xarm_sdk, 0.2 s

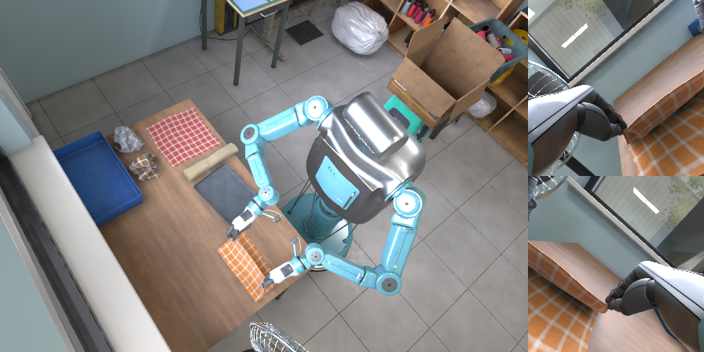R 580 -91 81, 44 7 -90, 90 -3 44, 0, tips 12 43 124, 21 46 124, 4 50 125. L 587 126 81, 43 -11 -90, -90 3 -44, 0, tips 9 -41 124, 21 -42 123, 9 -52 128. Base. Camera 948 261 1505, -39 -31 -87, -78 61 13
right.set_servo_cartesian([580.1, -90.5, 80.7, 154.1, -4.1, 90.3])
right.set_gripper_position(0)
right.move_thumb(11.8, 42.5, 124.1)
right.move_index(21.2, 46.0, 124.2)
right.move_middle(3.6, 50.1, 125.3)
left.set_servo_cartesian([587.0, 126.4, 81.2, -153.9, -4.8, -94.1])
left.set_gripper_position(0)
left.move_thumb(9.4, -41.3, 123.8)
left.move_index(20.7, -42.0, 122.6)
left.move_middle(9.0, -51.8, 127.9)
base.move(0.0, 0.0, 0.0)

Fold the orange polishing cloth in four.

right.set_servo_cartesian([569.4, -90.7, 70.2, 151.1, -4.1, 90.5])
right.move_thumb(17.8, 68.4, 112.2)
right.move_index(18.5, 29.4, 115.7)
right.move_middle(5.2, 41.5, 120.6)
left.set_servo_cartesian([575.5, 126.6, 71.0, -150.8, -4.3, -94.3])
left.set_gripper_position(1)
left.move_thumb(18.6, -66.8, 112.3)
left.move_index(18.4, -30.1, 116.6)
left.move_middle(4.8, -37.2, 120.4)
base.move(-0.1, 0.0, 0.0)
